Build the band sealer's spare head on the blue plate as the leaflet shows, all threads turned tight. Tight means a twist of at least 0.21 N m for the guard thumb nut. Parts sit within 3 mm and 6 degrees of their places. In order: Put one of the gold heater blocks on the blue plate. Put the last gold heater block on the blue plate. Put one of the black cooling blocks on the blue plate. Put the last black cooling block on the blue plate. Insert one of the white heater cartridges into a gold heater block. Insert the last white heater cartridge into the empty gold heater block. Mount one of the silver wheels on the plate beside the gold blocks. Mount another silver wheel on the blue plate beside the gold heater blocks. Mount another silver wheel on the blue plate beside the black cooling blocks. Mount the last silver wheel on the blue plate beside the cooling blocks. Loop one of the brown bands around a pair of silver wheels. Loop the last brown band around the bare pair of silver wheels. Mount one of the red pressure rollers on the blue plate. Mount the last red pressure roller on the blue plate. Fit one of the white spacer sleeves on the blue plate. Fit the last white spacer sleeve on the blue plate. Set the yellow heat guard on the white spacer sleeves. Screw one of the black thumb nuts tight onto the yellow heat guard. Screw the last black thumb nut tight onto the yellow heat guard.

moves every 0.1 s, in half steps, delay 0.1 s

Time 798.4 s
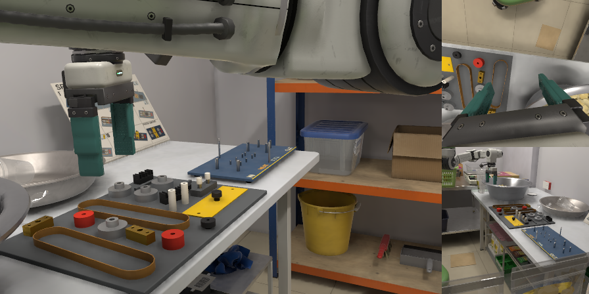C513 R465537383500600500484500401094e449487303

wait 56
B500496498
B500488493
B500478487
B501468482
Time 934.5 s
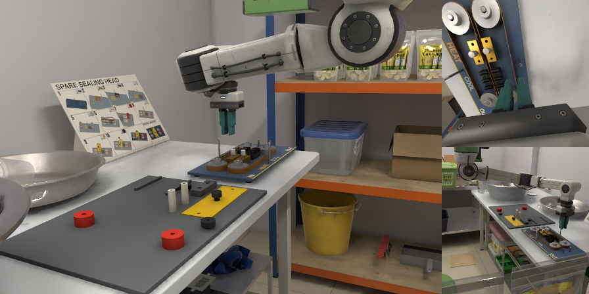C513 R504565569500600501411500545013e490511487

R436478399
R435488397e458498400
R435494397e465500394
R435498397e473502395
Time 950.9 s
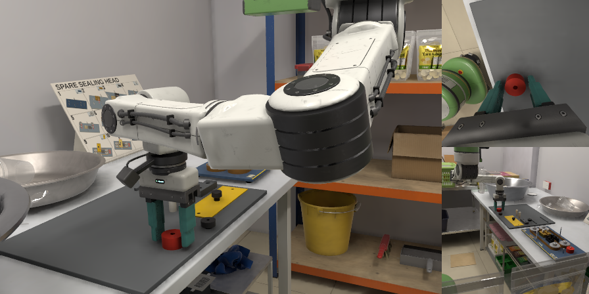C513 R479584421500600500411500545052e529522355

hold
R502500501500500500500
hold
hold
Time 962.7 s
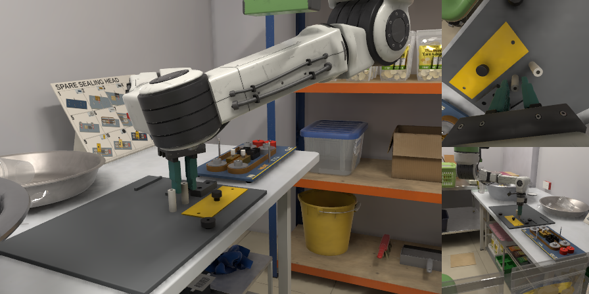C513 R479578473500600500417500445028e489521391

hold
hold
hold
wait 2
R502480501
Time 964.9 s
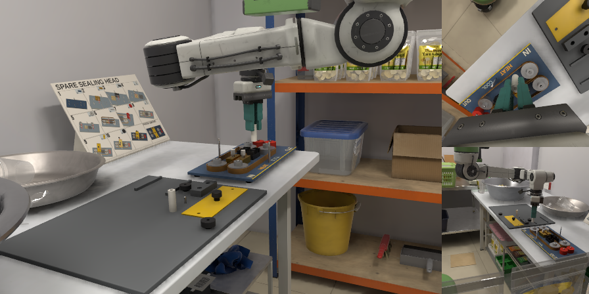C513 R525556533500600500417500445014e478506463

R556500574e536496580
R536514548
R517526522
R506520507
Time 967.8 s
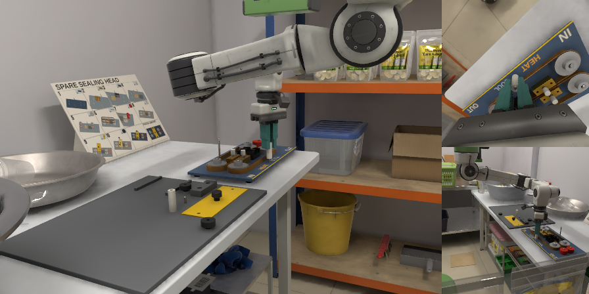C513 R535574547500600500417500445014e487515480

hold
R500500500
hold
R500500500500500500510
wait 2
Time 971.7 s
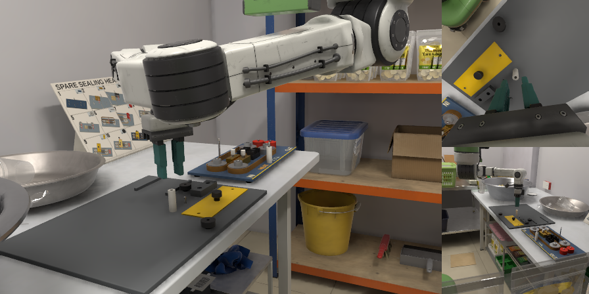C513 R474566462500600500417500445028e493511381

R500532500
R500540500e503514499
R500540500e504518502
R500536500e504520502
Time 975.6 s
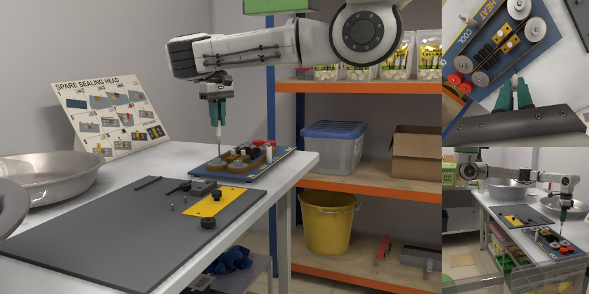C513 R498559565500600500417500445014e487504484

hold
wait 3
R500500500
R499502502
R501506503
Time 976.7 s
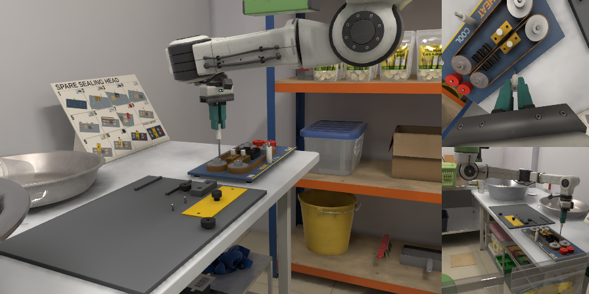C513 R498561566500600500417500445014e488506484

R500510500
R500508500
hold
hold
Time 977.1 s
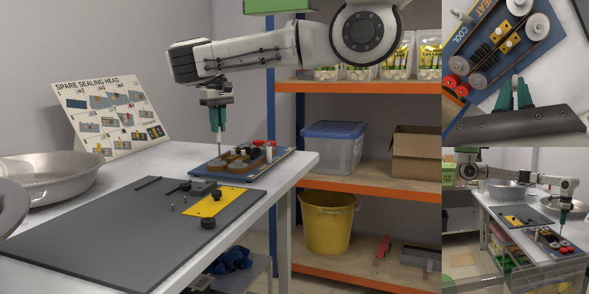C513 R498563566500600500417500445014e488507484

hold
R500516500
R500532500e501510498
R501544498
R500544500
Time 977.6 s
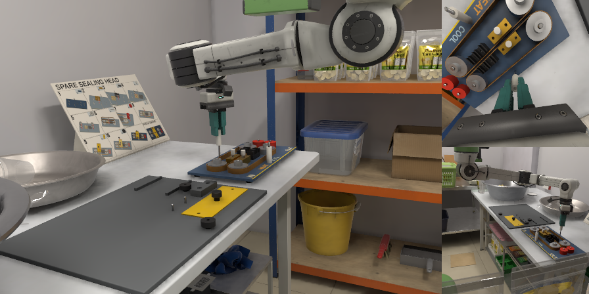C513 R498567566500600500417500445014e488508484

R500542500
R500534500
R500518500
hold
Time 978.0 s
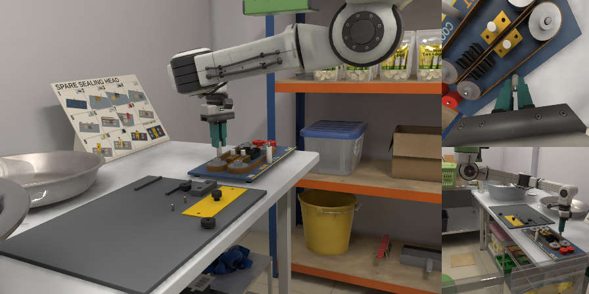C513 R498576566500600500417500445014e489513484

hold
R500500500500500500510
hold
hold
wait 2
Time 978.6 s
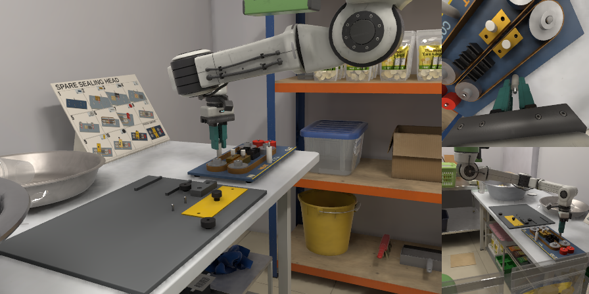C513 R498576566500600500417500445022e489513484

hold
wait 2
R501478498
R500456494
R500442470500494500500e479470474
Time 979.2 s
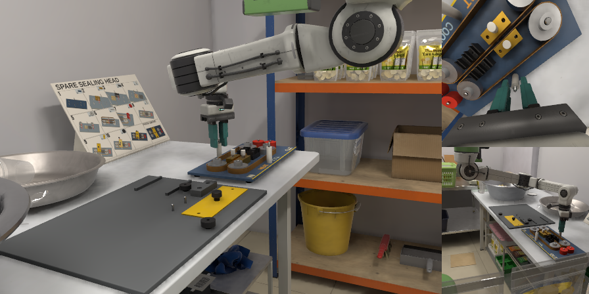C513 R498573565500600500417500445024e489513484

R500442439500488500500e466474447
R498456406500484500500e457486417
R498472386500480500512e456492399
R497488375498478499500
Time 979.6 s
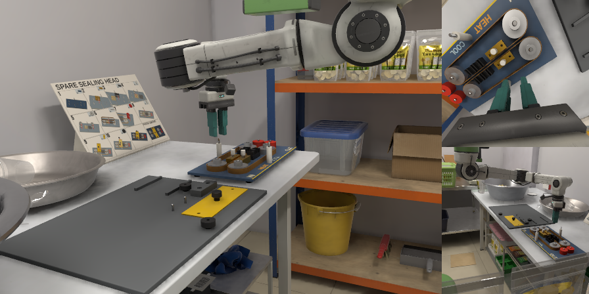C513 R498563550499600501422500437024e482508472

R498496371498480499500
R500504372499480497500
R500508372499478497500e489514378
R499512374498478499500e497510379
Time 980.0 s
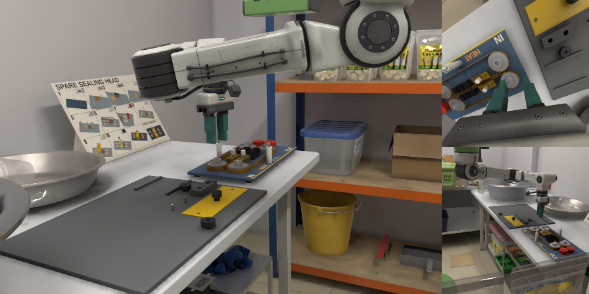C513 R498563523500600501433500426036e475510447

R499516374498480499500e506516372
R497518373498480499500e517518368
R497518373498478499500e527514368
R500520381498480499500e537514372
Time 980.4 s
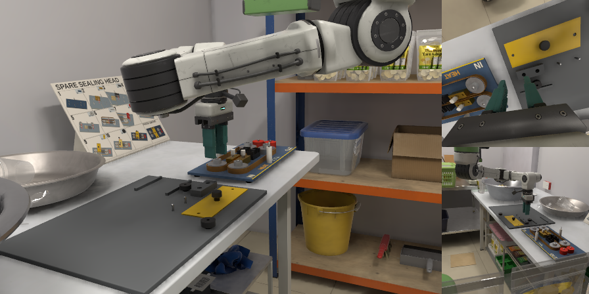C513 R497566496499600500445500416036e477513419

R499520393500482500500e545514384
R499520421500488500500
R499520450498494499500
R501514477
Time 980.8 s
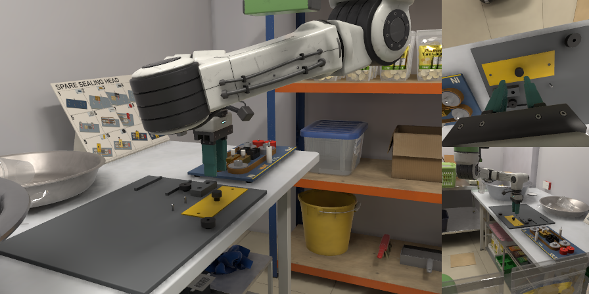C513 R497570476499600501455500411036e486516395

hold
R500500500
hold
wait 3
R500516500
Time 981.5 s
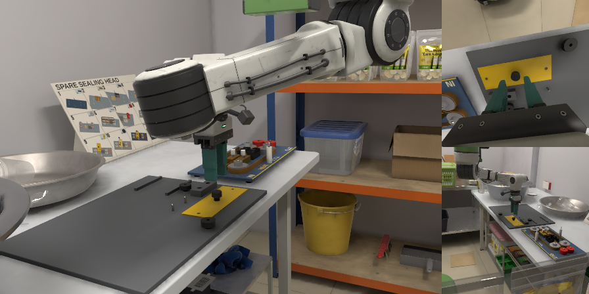C513 R498571474500600500456500410036e488517392

R500532500
R501540498
R501542498
R500538500
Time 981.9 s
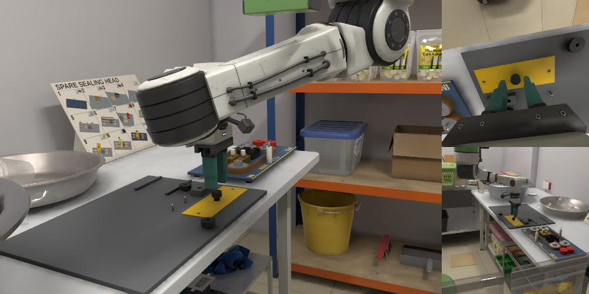C513 R498577474500600500456500410036e489520392

R500530500
R500516500
hold
hold
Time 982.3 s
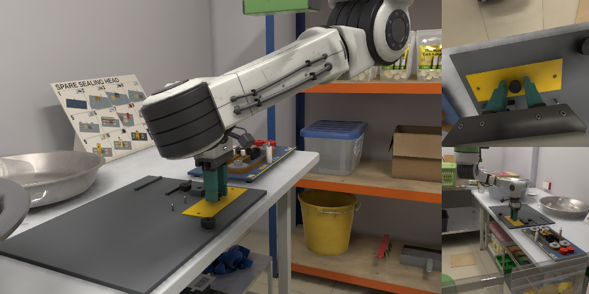C513 R498584474500600500456500410036e490524391

R500500500500500500477
hold
hold
hold
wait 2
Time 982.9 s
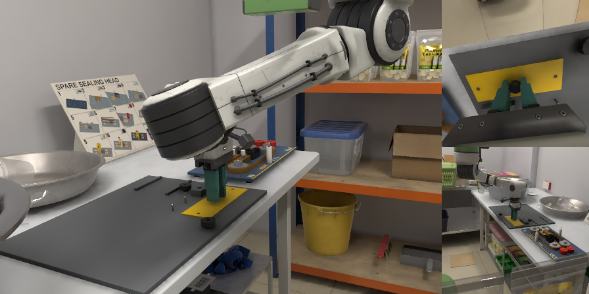C513 R497584474500600500456500410024e490524391

hold
hold
R501480507500502500500
R506460518500506500500e481476520
R513454547500526500500e463470556
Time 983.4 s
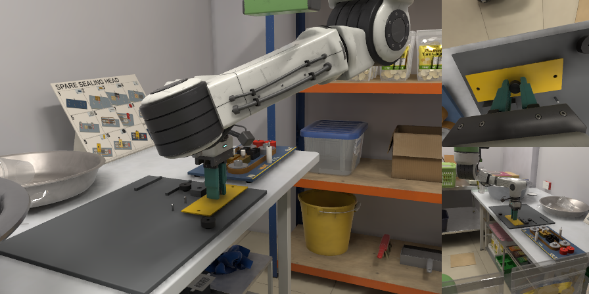C513 R498581475500600500455500411023e490524392

R519456578500544500500e452472588
R523462599500556500500e451474616
R525466604500560500500e459474624
R526468609500562500500e469474626
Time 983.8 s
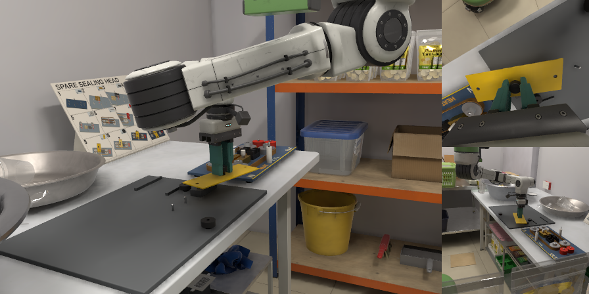C513 R502573492500600499427500431023e480518410

R528470609502562501500e480474624
R528472609502562501500e490474622
R528474609501560498500e500478619
R526474609500560500500e507476616
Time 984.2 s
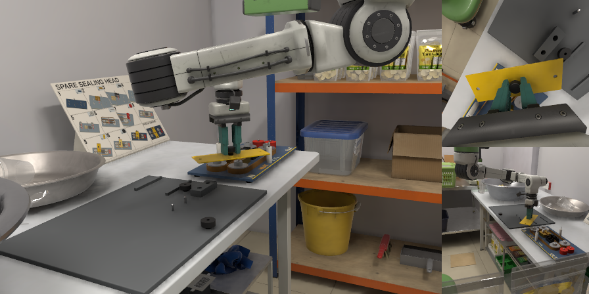C513 R507567516500600500404500472023e475512437

R528474609502562501500e515474613
R527476611502562501500e523476610
R526480609502560501500e530478604
R524486602502554501500e536486595
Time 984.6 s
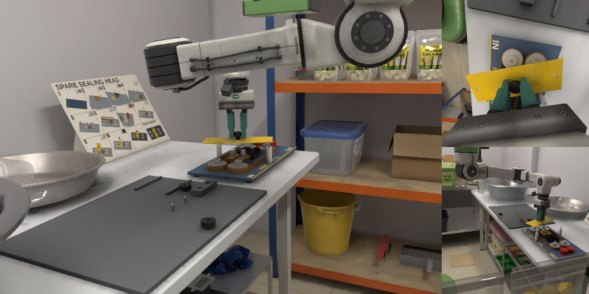C513 R513562540500600499402500518023e478507462

R521494589502546501500e536494580
R513512557500528500500e525504550
R504524526e511510520
R500518506e503508503
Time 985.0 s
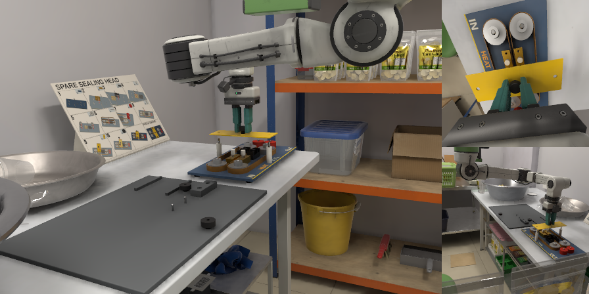C513 R517563556500600499411500545023e485505480

hold
hold
hold
hold
hold
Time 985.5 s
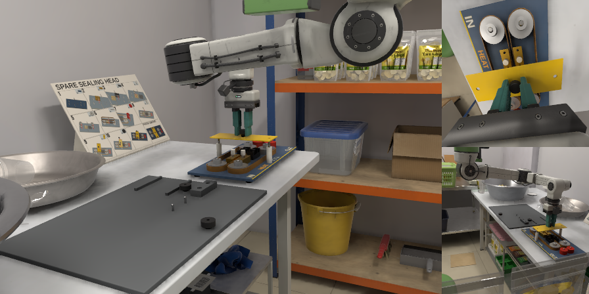C513 R517565557500600500410500544023e486507480

hold
R500500500
R498502499
R499504497
R501506498
R500506500
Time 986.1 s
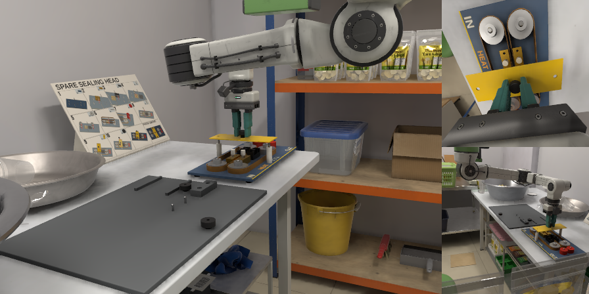C513 R516566556500600500410500544023e485507480

R500506500
R500506500
R500508500
R500508500
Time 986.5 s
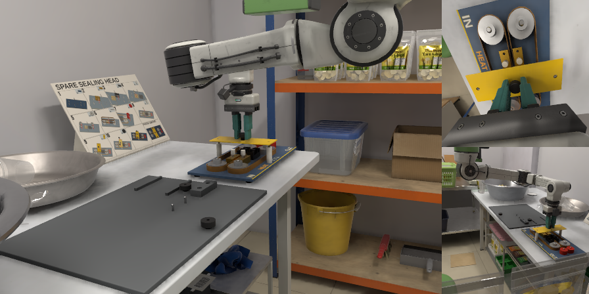C513 R516568556500600500410500544023e486508480

R503506499
R503504499
R500506500
hold
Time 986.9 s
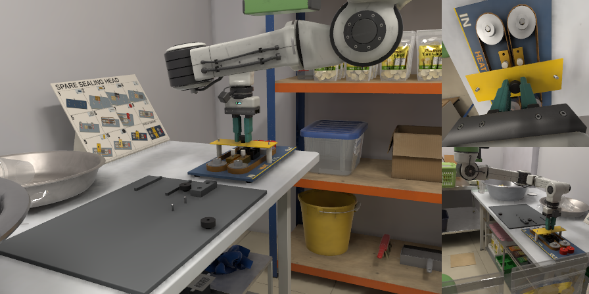C513 R517570556500600500410500544023e486509480

R500500500
hold
hold
R500500500500500500510
R500500500500500500509
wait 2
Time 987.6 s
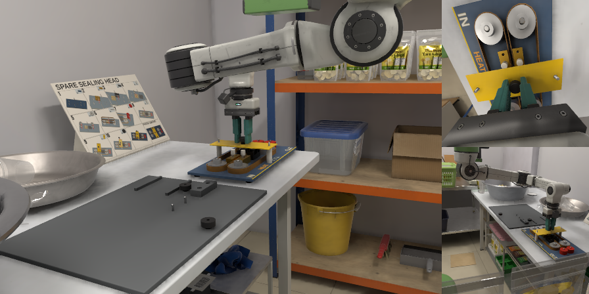C513 R516570556500600500410500544023e486510480

hold
hold
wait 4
R501480498
R498462495500498500500
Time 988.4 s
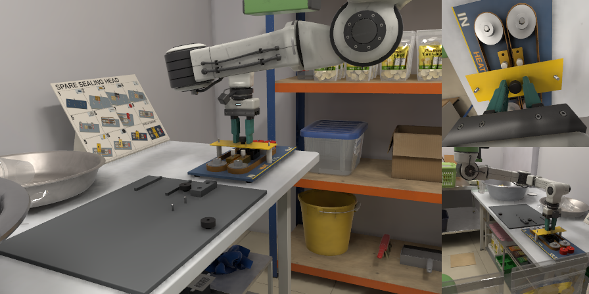C513 R516571556500600500410500544032e486510480

R483458473500482500500e483478473
R465466448500464500500e471478446
R449480424500446500500
R441496408500432500503
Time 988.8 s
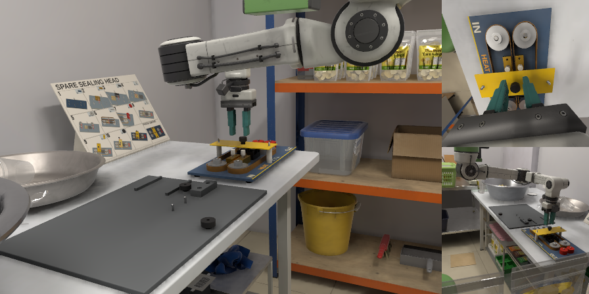C513 R513563551500600500405500532032e482506474

R437508402500426500500
R437514402500426500500e476516388
R437518402498426499500e483510391
R437518402498424499503e491514388
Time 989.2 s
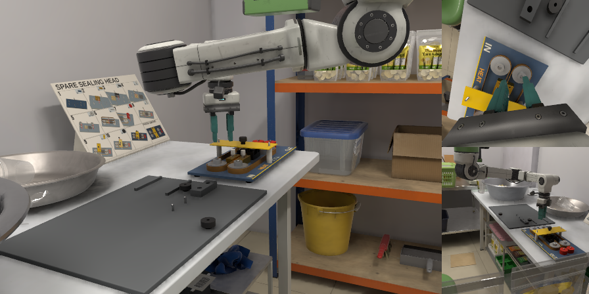C513 R500564530500600501402500479032e476509451

R437520402500424500500e500520387
R438522404500426500500e507522390
R442522410498432499500e513520403
R449520420498440499500e515514417
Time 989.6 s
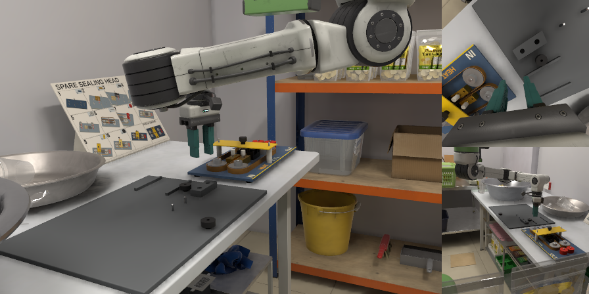C513 R486568508500600501429500430035e476513426

R464522441500460500500
R476522464500480500500
R489514485500492500500
hold
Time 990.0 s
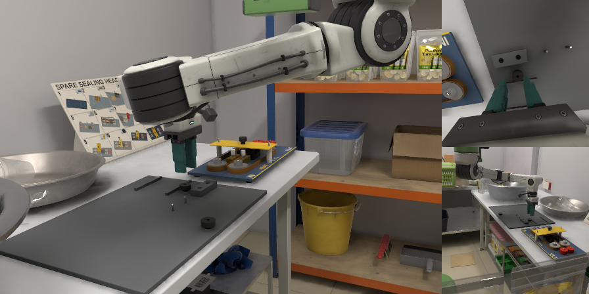C513 R478573495500600500454500411035e479516412

hold
R500498500
hold
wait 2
R500512500
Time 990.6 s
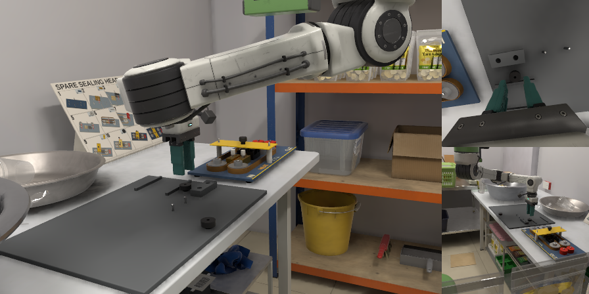C513 R478574495500600501455501410035e479516412

R499526502
R499534502
R502534501
R501532498
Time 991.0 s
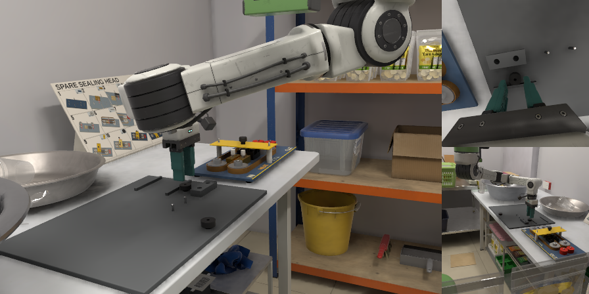C513 R477578495500600501455501410035e480519412

R500526500
R500514500
hold
hold
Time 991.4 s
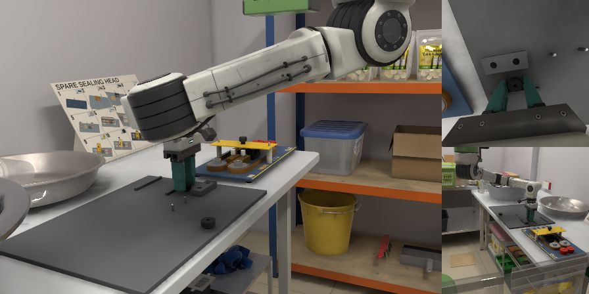C513 R478584495500600501455501411035e481523412

R500498500500500500484
hold
hold
hold
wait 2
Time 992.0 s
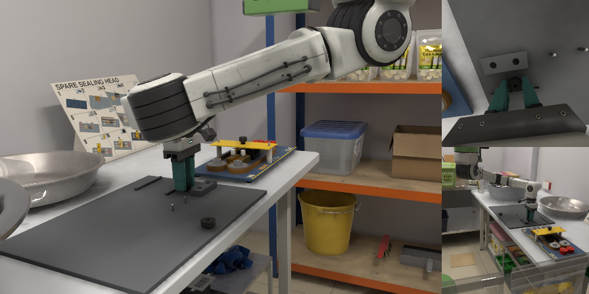C513 R477584495500600501455501411029e481522412

hold
hold
R507480505500498500500
R518460514500492500500e489474515
R541452537500478500500e485478539
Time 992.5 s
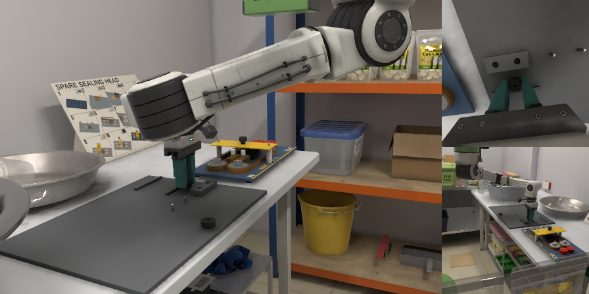C513 R478581496500600501457501410029e481522412

R565456558498466499500e485492567
R581462571498458499500e486500585
R585464575500454500500e490500596
R588468579500452500500e496502602
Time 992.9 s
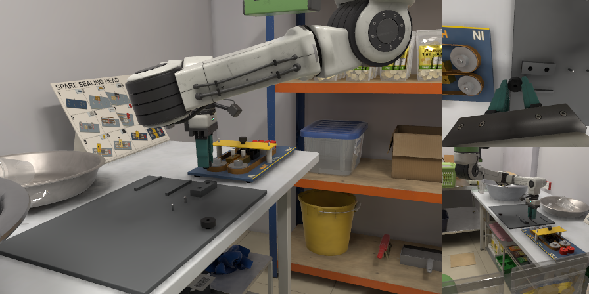C513 R493572508500600500482500402029e477519425

R590470579500452500500e502502607
R589472577500452500500e510498611
R589472577500452500500e512472611
R590474579502452501500e518464612
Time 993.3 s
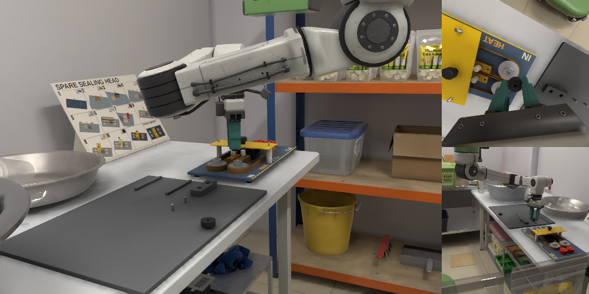C513 R512566526500600499517499402029e477519449

R588476579502452501500e530478613
R584484574501456498500e537492603
R574492566501462498500
R551510543502476501500
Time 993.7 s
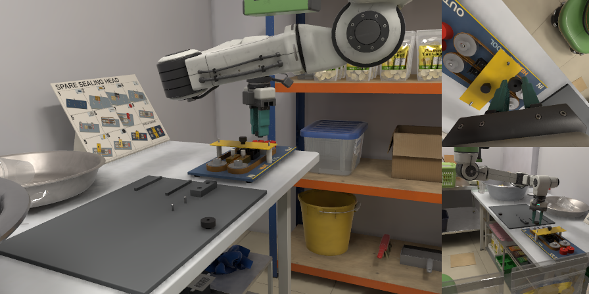C513 R530561542500600499549499413029e483513473

R526526522
R506520507
R502508501
hold
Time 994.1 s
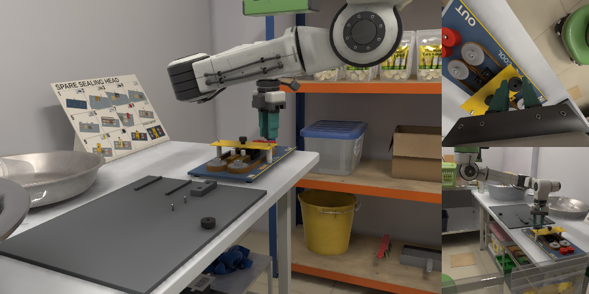C513 R535565547499600500555500417029e487516481

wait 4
R498500499
R498502499
R498506499
R500508500
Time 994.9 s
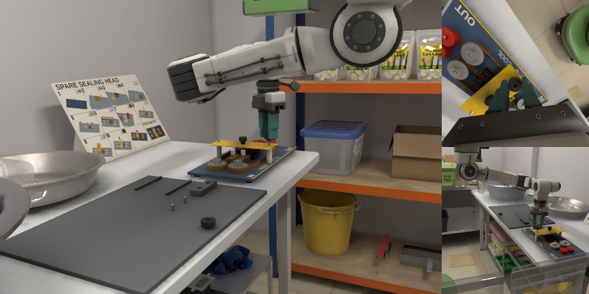C513 R535565547500600500555500417029e487516480

R500510500
R500510500
R500508500
R500508500
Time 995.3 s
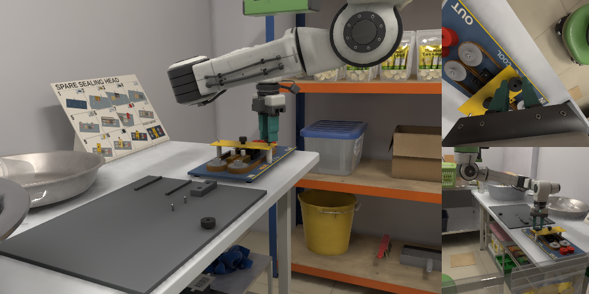C513 R535568547500600500555500417029e487517480

R500506500
hold
hold
R500502500500546500500e497486501
